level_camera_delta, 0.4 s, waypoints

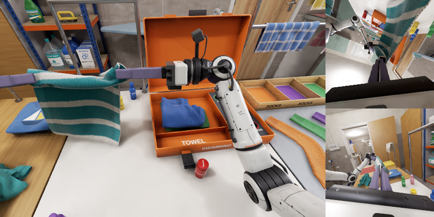R -109 197 356, -100 4 1, 2 36 93, 6. L -332 196 328, 95 3 32, -28 54 80, 4. Base. Head -5 42. Camera 1268, 0 67 74, 100 0 0

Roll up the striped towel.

R502500498532498500499 L501500500529501510496 B500500500
